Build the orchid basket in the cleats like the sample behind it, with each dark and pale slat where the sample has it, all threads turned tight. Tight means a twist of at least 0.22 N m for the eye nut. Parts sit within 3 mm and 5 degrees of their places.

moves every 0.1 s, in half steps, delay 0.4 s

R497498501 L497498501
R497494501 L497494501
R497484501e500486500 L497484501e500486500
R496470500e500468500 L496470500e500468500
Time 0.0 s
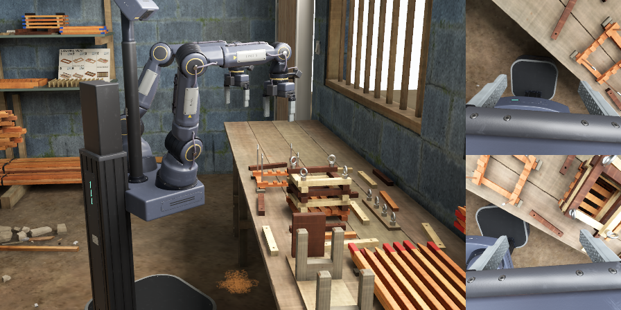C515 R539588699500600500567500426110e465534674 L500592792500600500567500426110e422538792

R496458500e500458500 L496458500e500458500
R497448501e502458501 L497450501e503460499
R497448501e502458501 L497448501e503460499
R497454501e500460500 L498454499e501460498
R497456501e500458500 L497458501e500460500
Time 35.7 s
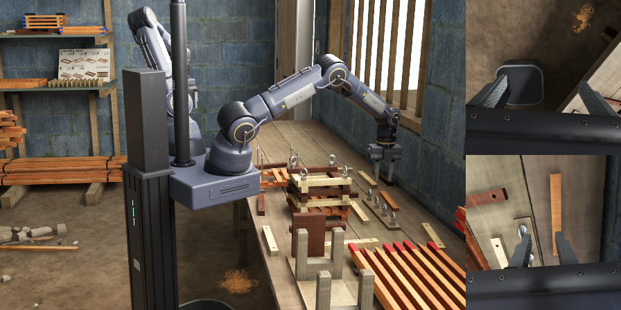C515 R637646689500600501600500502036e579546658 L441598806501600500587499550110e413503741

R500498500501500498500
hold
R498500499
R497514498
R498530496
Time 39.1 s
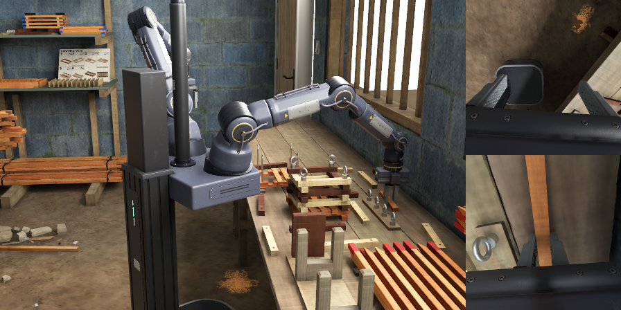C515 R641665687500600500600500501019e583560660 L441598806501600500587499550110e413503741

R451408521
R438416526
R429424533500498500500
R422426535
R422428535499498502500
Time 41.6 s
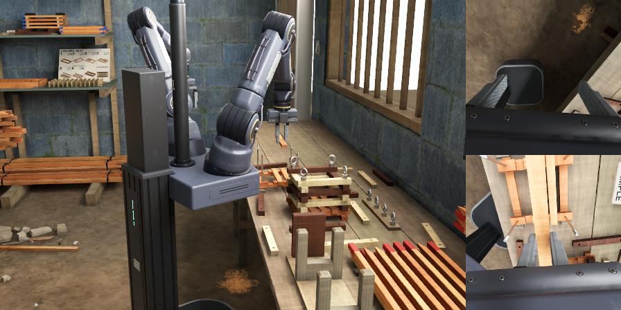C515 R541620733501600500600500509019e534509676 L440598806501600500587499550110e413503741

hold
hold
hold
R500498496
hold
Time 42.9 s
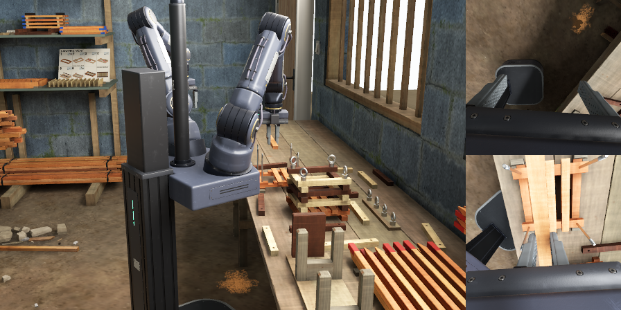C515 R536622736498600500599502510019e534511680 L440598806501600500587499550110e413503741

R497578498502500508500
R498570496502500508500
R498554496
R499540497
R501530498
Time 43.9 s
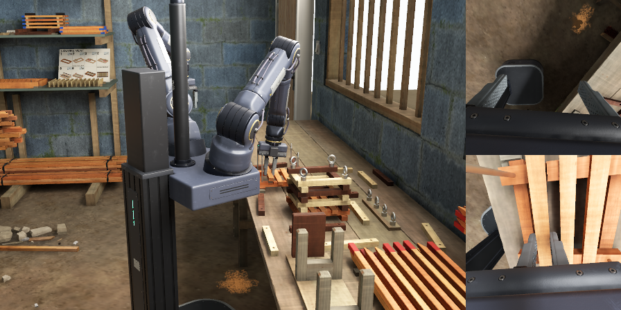C515 R533655739488599499599512510019e543530698 L440598806501600500587499550110e413503741

R498506499501500484500
R498508499
R501506498
hold
hold
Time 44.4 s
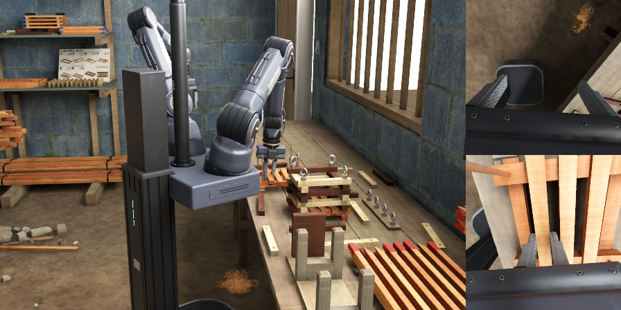C515 R533657739499600500599501510019e534529703 L440598806501600500587499550110e413503741

R498500496500500500510
R498500496500500500508
hold
R499500497
hold
hold
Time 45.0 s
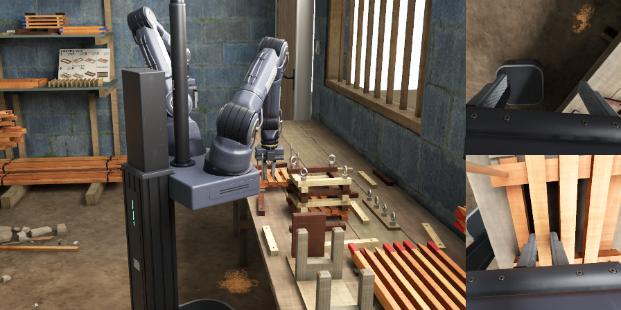C515 R533658739500600500600500510019e533529704 L440598806501600500587499550110e413503741

hold
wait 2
R499474497
R500446496
R502420494
R502406489
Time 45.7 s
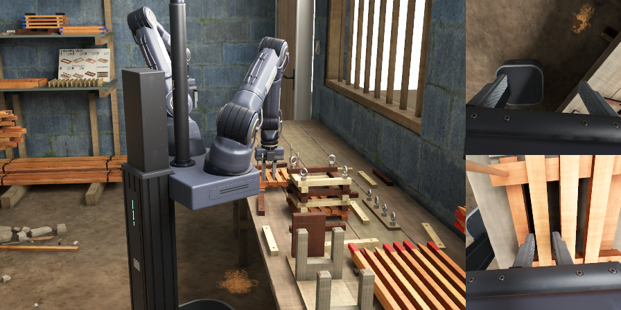C515 R533658739500600500600500510027e534529704 L440598806501600500587499550110e413503741

R503396488
R505396482500500500511
R510406466
R516418446
R526442424
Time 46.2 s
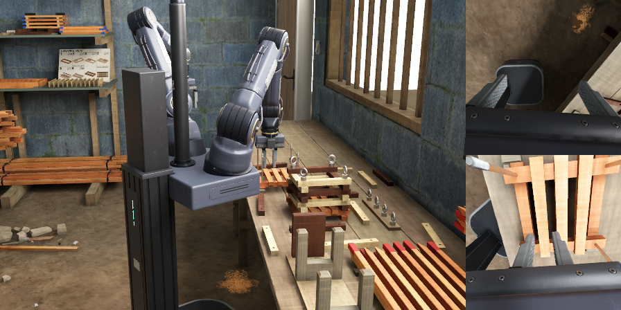C515 R534640737500600500600500510027e533516689 L440598806501600500587499550110e413503741

R532466406
R534476400500504500500
R534476400500510500500
R533478397498520499500
R532480399498530499500
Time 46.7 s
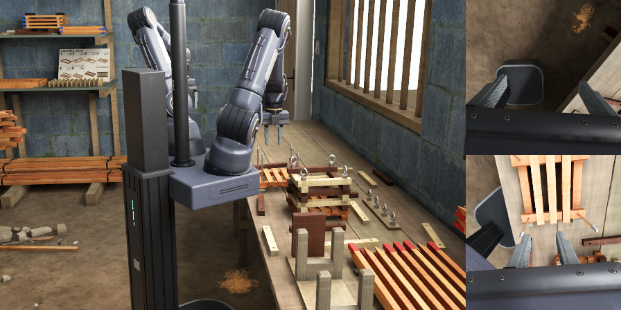C515 R538618723500600500600500510038e533504665 L440598806501600500587499550110e413503741

R534486396500538500500
R535492399500538500500
R535496394498540499500
R533498397498538499500
R535500399500538500500
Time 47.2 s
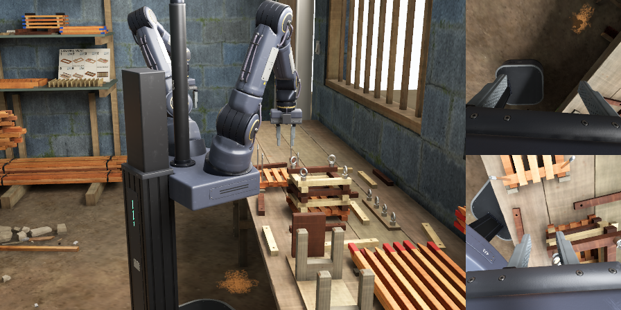C515 R548613696500600501600500492038e529500640 L440598806501600500587499550110e413503741

R535500399499538502500
R536500397497538501500
R535500399498538499500
R535498399498538499500
R537500398498538499500
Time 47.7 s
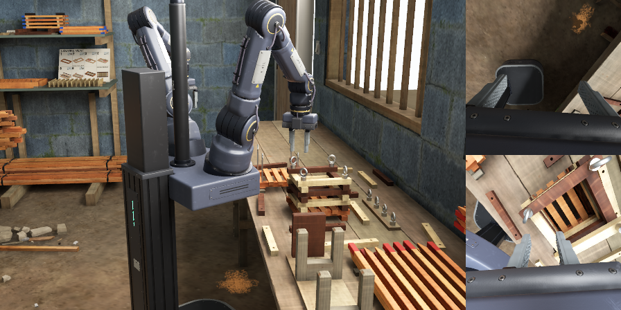C515 R558612668500600501590501456038e521501621 L440598806501600500587499550110e413503741

R536510400498536499500
R534522403498536499500
R532544414500534500500
R528564423500530500500
R528574427498526499500
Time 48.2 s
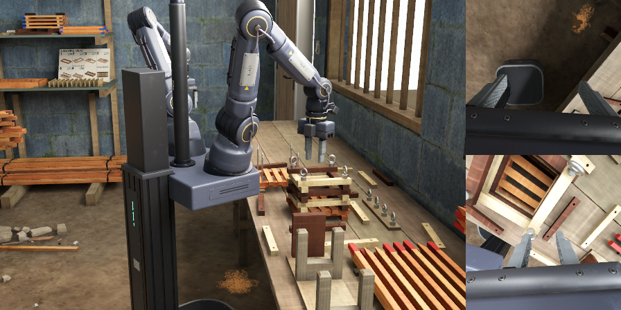C515 R567612640500600501568501427038e515502616 L440598805501600500587499550110e413503741

R528576427498526499500
R524576425498526499500
R523578427498526499500
R521570435498524499500
R519564438500524500500
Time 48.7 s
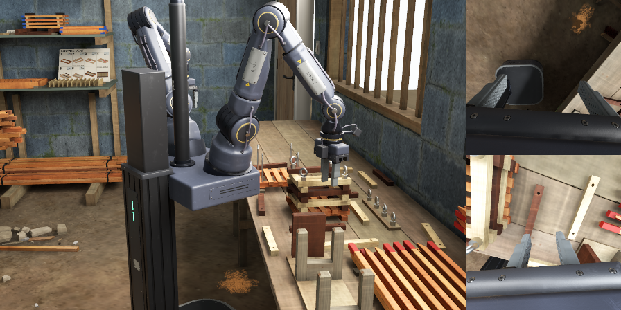C515 R575628618500600501544501410038e537505628 L440598806501600500587499550110e413503741

R515550450501518498500
R510536466499512497500
R505518484498506499500
hold
hold
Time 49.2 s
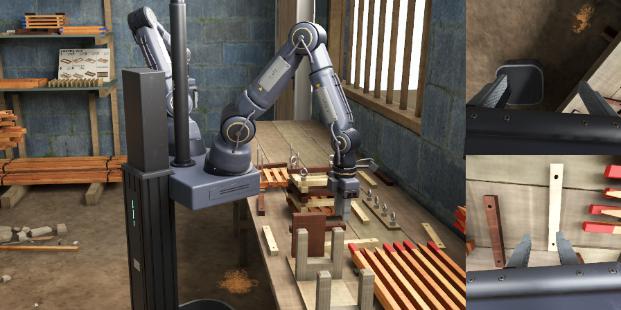C515 R581647600499600500522501403038e557519623 L441598805501600500587499550110e413503741

R498498499
R498502499
R500514500
R501528503500502500500
R501542503
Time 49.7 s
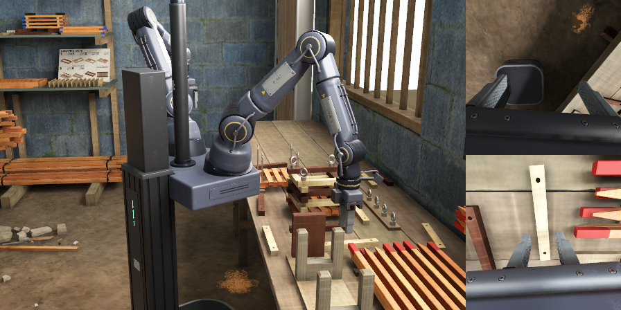C515 R583651597500600500519500402038e559521621 L441598805501600500587499550110e413503741

R502548501
R500540500
R500530500
R498516499
R497504501
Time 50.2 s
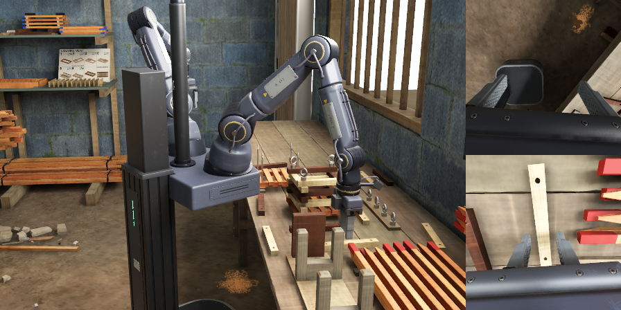C515 R583658598500600500518500402038e564528619 L441598805501600500587499550110e413503741

hold
hold
hold
hold
hold
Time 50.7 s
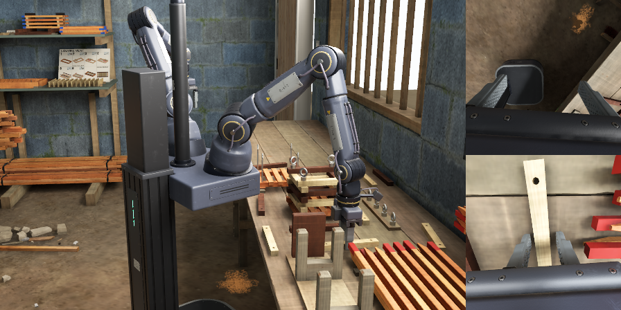C515 R583664598500600500518500402038e567531617 L441598805501600500587499550110e413503741

R497498501
hold
R499500502
hold
hold
R498498499500500500462
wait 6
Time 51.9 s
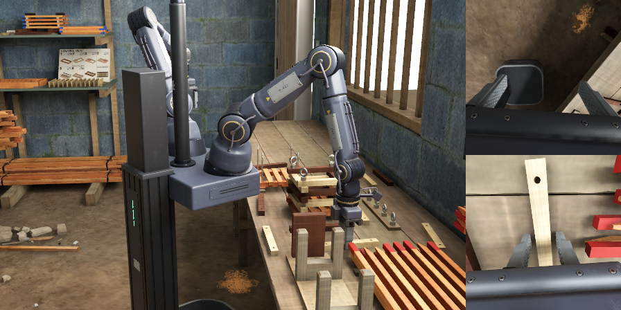C515 R583664598500600500518500402031e566531617 L441598805501600500587499550110e413503741

hold
R498474503
R497448508500496500500
R495428523500492500500
R489418538500488500500
R489412550500484500500e440432549
R487412556500482500500e430434545
